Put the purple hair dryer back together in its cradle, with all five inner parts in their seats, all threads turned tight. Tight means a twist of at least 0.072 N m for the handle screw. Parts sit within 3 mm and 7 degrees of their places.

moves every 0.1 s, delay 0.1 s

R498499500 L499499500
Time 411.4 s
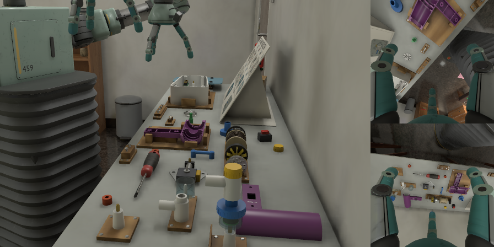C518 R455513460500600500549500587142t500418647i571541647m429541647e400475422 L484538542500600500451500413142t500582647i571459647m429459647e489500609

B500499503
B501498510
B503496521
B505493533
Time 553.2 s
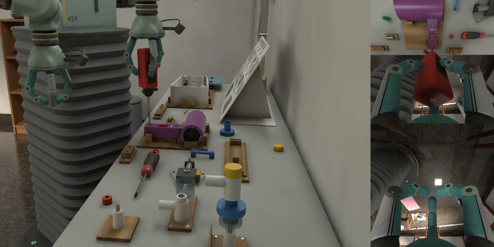C518 R418562477500600500441500419014t500485633i513507632m487508633e353479462 L476546509501600500540499408041t500526645i520481645m470490645e511486570

Lt499488495i475519485
hold
Lt499487495i471516484m534506483
L500498501500500500500t499488495i469516483
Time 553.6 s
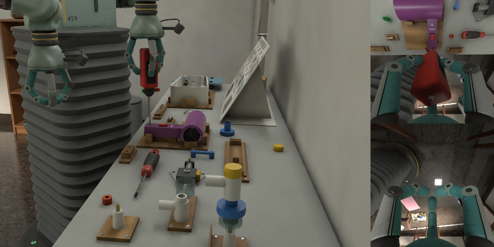C518 R418562476500600500441500419014t500485633i513507632m487508633e353479462 L475545509501600500539499408041t500526645i527486646m476485645e511485570

L500498501500494500500
L500498500500487501500
L500498500500481501500t499488495i470515484
L500498501500480500500
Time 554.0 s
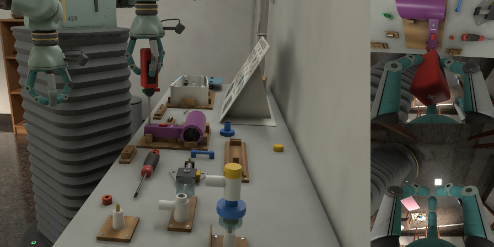C518 R418562477500600500441500419014t500485633i513507632m487508633e353479462 L476545509501600500548500412041t500526645i529488646m478484645e511486570

L500497502500482500500i466511484m530509484
L500497502500486500500i465509484m528511484
L500496502500489500500
L500495502500492500500i464508483m527512484
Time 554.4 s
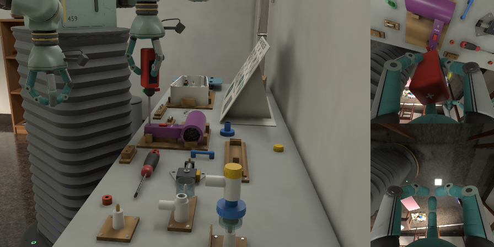C518 R418562476500600500441500419014t500485633i513507632m487508633e353479462 L476545509501600501564500423041t500526645i531489646m480482645e511487570

L499494502500493500500
L500494502500494500500i463508483m527512484
L500494501500495500500
L500494501500496500500i463508483m527513485
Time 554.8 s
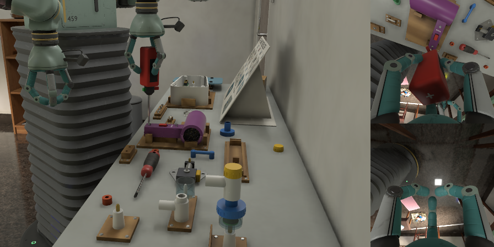C518 R418562476500600500441500419014t500485633i513507632m487508633e353479462 L476544509501600501571500429041t500526645i531488646m479483645e511487569

hold
hold
Li463508482m528512484
hold
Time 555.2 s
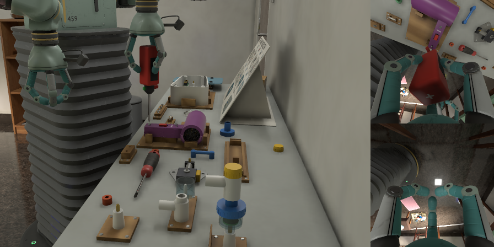C518 R418562476500600500441500419014t500485633i513507632m487508633e353479462 L476544509501600501573500431041t500526645i529486646m478484645e511486569

hold
L501491502m528511484
L506485501500501500500
L523486499500505499500m530511484
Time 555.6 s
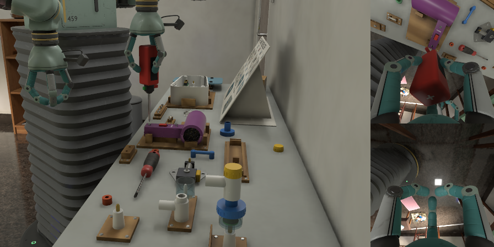C518 R418562476500600500441500419014t500485633i513507632m487508633e353479462 L476543509501600501572500431041t500526645i527484646m476485645e511486569

L541493496500508498500i465511482
L550498495501510498500
L549500495501510498500
L533499498500507499500i466511483m531510484
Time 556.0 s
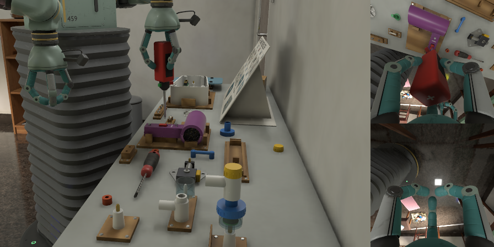C518 R418562477500600500441500419014t500485633i513507632m487508633e353479462 L489541507502600502566500425041t500526645i527484646m475486645e512482572

hold
hold
Lt501489496
hold
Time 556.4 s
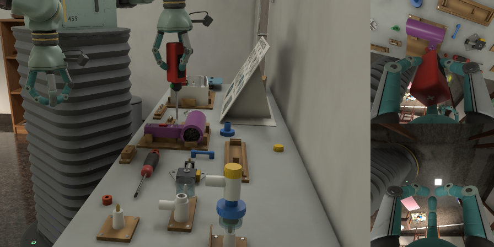C518 R418562476500600500441500419014t500485633i513507632m487508633e353479462 L495541506503600502562499422041t500526645i527484646m475486645e513481573

hold
hold
hold
hold
hold
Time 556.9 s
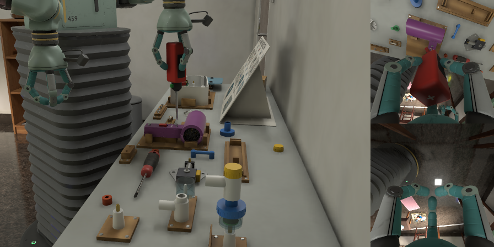C518 R418562476500600500441500419014t500485633i513507632m487508633e353479462 L495541506503600501563499422041t500526645i527484646m475486645e514481574

L500499502m531509484
L500501502500501500500
L501504502
L501505502500501501500
L501505502499501501500
L501505502499501501500t501490496
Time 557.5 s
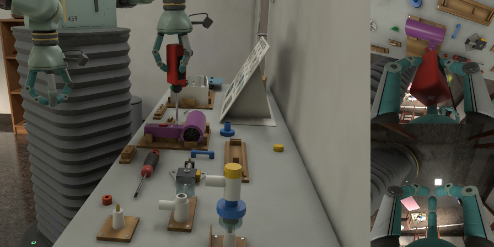C518 R418562476500600500441500419014t500485633i513507632m487508633e353479462 L495542506503600501562499421041t500526645i527484646m475485645e514482574

L500505502500502501500t501490496
L500505502t501490496
L499505502t501490496m531508485
L500506502500501500500t501490496i467511483
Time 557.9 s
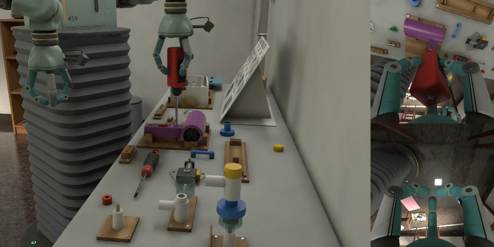C518 R418562477500600500441500419014t500485633i513507632m487508633e353479462 L495544506501600501560500420041t500526645i527484646m475485645e514484574

L500505502t501490496
L501504502500501500500t501490496
L501503502500501500500t501490496
L501503501500502499500t501490496
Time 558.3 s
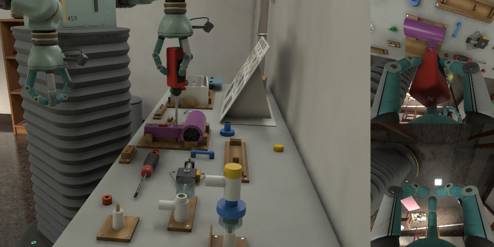C518 R418562477500600500441500419014t500485633i513507632m487508633e353479462 L495544507501600501560500420041t500526645i527484645m476485645e514484574

Lt501490496
L500504502t501490496
L500503502500501500500t501490496
L500503503t501490496
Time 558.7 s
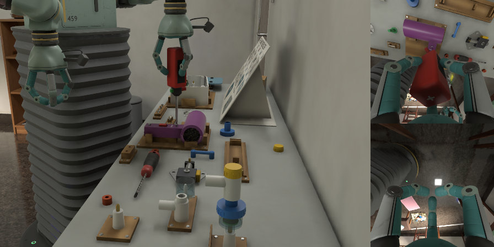C518 R418562477500600500441500419014t500485633i513507632m487508633e353479462 L495545506502600501558500419041t500526645i527484645m476485645e514484574

L500503502500501500500t501490496
L500504502500502500500t501491496
Lt501491496
Lt501491496
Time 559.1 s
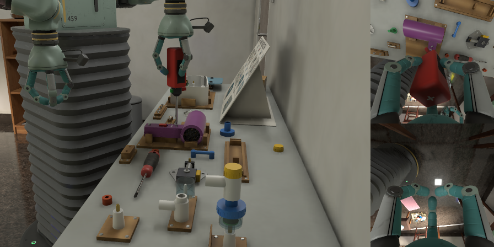C518 R418562477500600500441500419014t500485633i513507632m487508633e353479462 L495545506502600501557500418041t500526645i527484645m476485645e514484574

L500503502500501500500t501490497
Lt501490497
L501503502500501499500t501491497
L501504502500501499500t501491496m531508485
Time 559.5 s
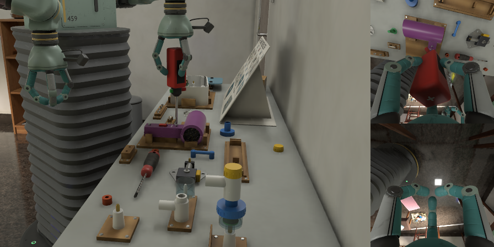C518 R418562477500600500441500419014t500485633i513507632m487508633e353479462 L495545506501600501556500417041t500526645i527484645m476485645e514484574

Lt501491496
L500503502500502500500t501491496
Lt501491497
Lt501491497
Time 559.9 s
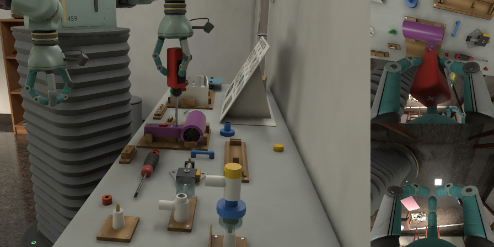C518 R418562477500600500441500419014t500485633i513507632m487508633e353479462 L495545506502600501555500417041t500526645i527484645m476485645e514484574

L501504502500501500500t501491497
Lt501491497
L500503503500501500500t501491497
L500503503500501499500t501491497m531507485
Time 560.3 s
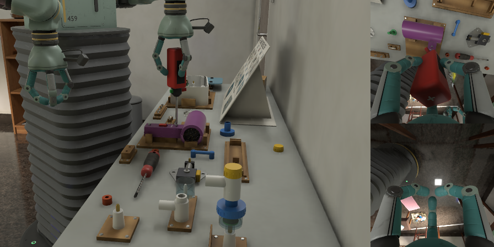C518 R418562477500600500441500419014t500485633i513507632m487508633e353479462 L495545506501600501554500416041t500526645i527484645m476485645e514484574

Lt501491497
L501504502500502500500t501491497
Lt501491496
L500503502t501491496
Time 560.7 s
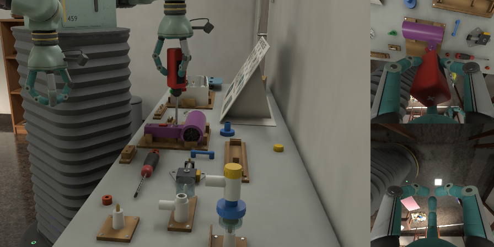C518 R418562477500600500441500419014t500485633i513507632m487508633e353479462 L495545506502600500553499415041t500526645i527484645m476485645e514484574

L500503502500501499500t501491496
L500503502500501499500t501491497
Lt501491497
L500504502500502500500t501491497
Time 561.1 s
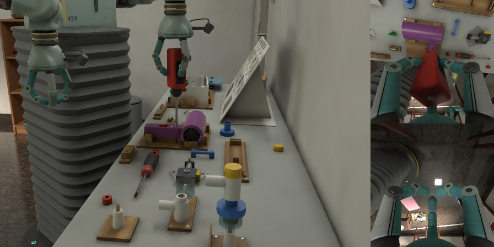C518 R418562477500600500441500419014t500485633i513507632m487508633e353479462 L495545506502600501551500414041t500526645i527484645m476485645e514484574

Lt501491496
L501503502t501491496
L501503502500501500500t501491497
Lt501491497
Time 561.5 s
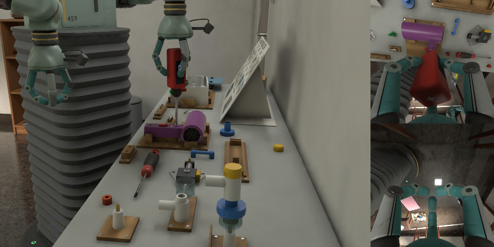C518 R418562477500600500441500419014t500485633i513507632m487508633e353479462 L495545506501600501550500413041t500526645i527484645m476485645e514484574

L500503502500501499500t501491497
L500504502500501499500t501491497
L500503502500502499500t501491497
Lt501491497
